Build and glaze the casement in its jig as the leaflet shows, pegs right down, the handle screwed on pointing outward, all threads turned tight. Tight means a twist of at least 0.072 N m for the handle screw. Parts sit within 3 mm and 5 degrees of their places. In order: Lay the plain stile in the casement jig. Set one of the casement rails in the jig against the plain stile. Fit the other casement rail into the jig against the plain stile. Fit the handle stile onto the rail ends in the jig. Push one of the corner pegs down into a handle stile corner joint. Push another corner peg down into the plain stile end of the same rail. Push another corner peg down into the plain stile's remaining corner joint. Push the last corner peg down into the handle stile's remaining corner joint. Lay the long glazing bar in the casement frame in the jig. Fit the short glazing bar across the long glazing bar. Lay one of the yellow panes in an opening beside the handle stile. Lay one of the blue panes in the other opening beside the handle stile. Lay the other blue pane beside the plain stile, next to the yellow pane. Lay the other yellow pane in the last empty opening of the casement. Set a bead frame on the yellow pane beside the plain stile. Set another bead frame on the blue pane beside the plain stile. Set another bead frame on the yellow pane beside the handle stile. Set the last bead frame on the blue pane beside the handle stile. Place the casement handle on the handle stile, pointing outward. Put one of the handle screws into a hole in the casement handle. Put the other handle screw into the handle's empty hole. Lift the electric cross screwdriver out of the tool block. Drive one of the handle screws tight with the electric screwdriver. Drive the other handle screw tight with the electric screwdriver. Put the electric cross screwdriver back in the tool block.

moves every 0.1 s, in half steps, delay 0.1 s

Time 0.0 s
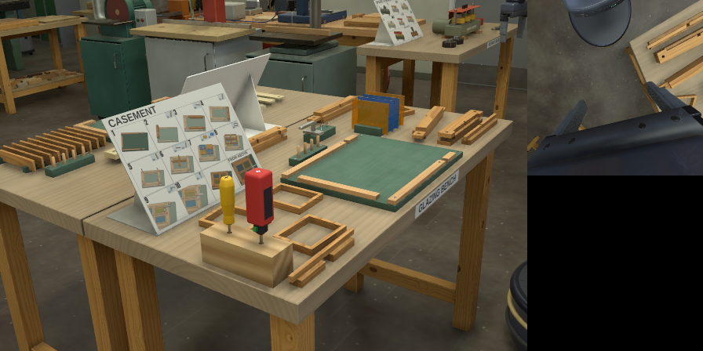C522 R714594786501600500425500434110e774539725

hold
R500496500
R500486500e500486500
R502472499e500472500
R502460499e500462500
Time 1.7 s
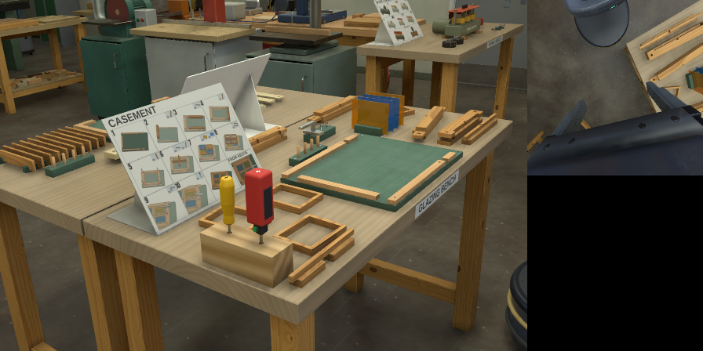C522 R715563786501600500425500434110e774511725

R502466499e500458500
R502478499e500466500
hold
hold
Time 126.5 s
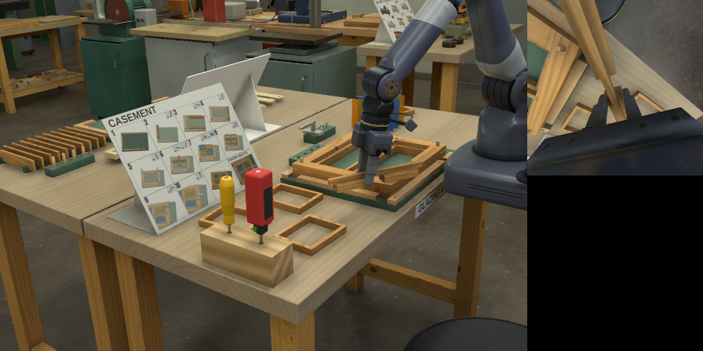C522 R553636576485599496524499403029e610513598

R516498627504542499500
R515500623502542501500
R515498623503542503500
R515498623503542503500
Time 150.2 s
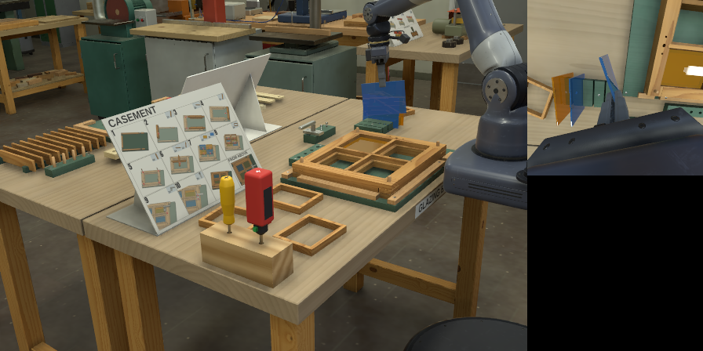C522 R589615716511599492480494402003e623517658

R509498368474438491500
R510496366473438493500
R510498364472438496500
R510500366470440496500
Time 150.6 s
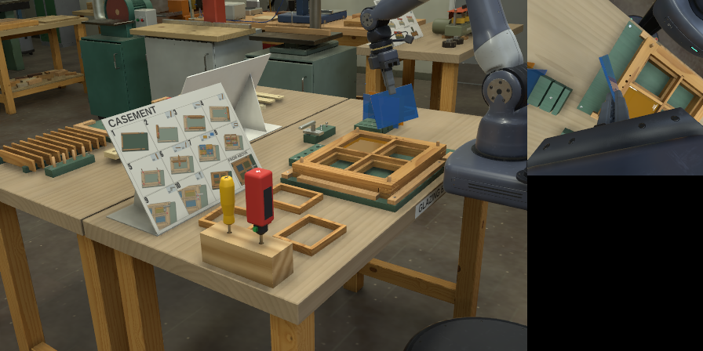C522 R591615688524596483525477406003e624510645

R509510381470446498500
R510522391472452498500
R507530410477462499500
R504530430481470499500
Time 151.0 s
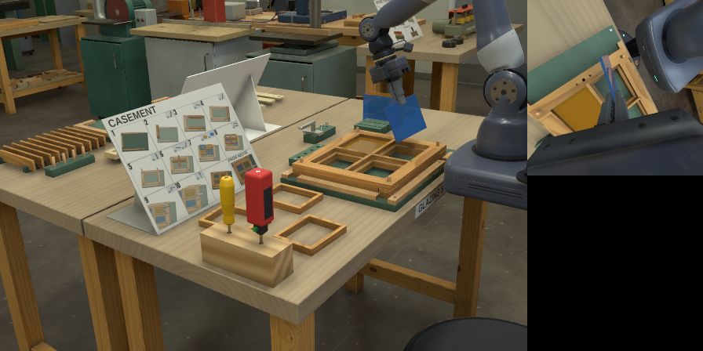C522 R593617661534591476559459430003e624508636

R503524455485480500500
R505516474492488500500
R502506487
R501500496498498501500
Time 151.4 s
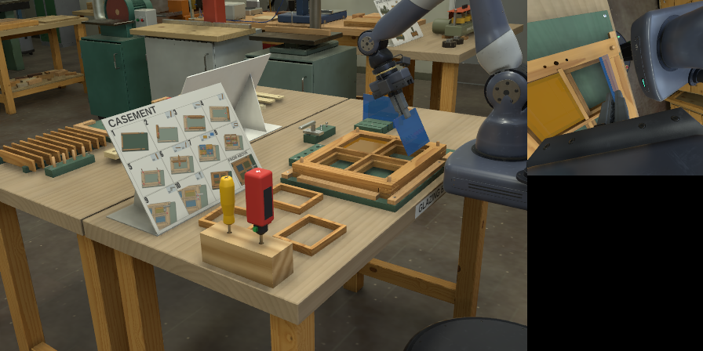C522 R593622650539588473570453446003e620509635

hold
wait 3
R502500501
hold
hold
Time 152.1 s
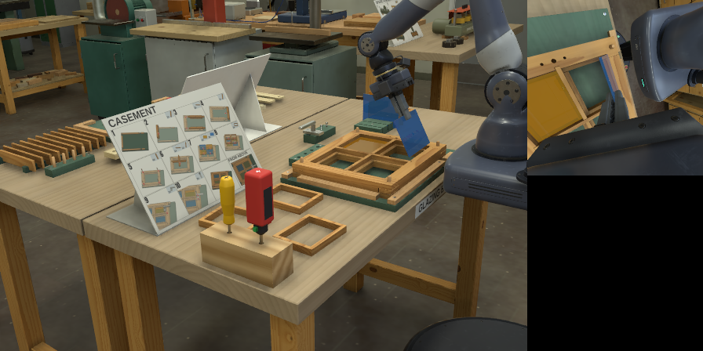C522 R593623650539588472570452447003e620509635

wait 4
R501502502
R499506502502502499500
R498508501503502497500
R498506501
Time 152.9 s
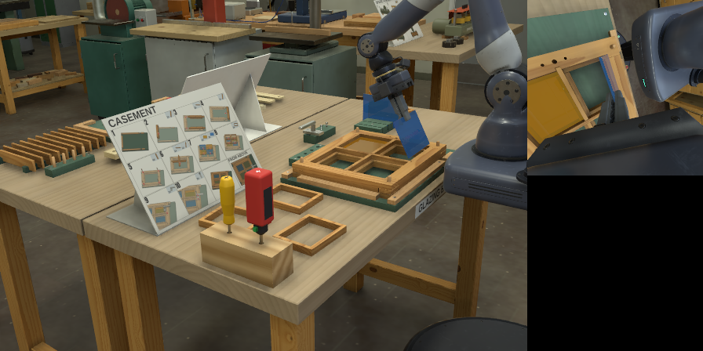C522 R593624650539588473570453446003e620509636

R498504499
R499502496
R501502498
R502504501
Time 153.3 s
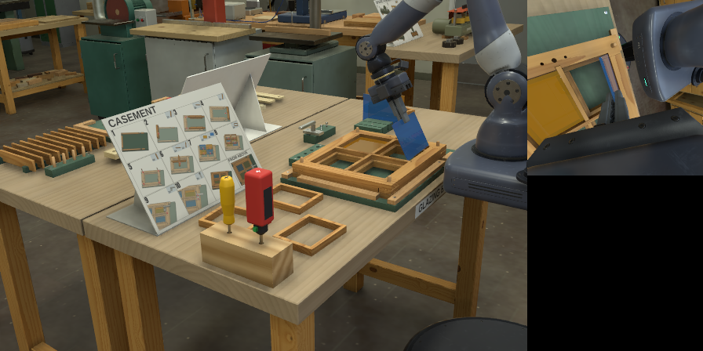C522 R592625649539588473569452446003e618510636

R505504503497500503500
R505502503
hold
R502500499
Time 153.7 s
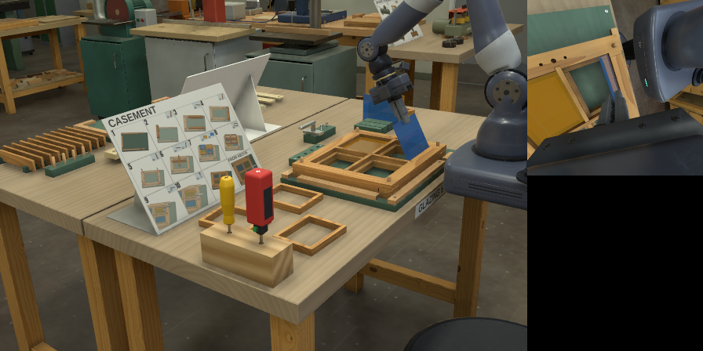C522 R593626650538588472570453446003e618510637

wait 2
R502504501
R502510501
R502510499
R502506499500500500523
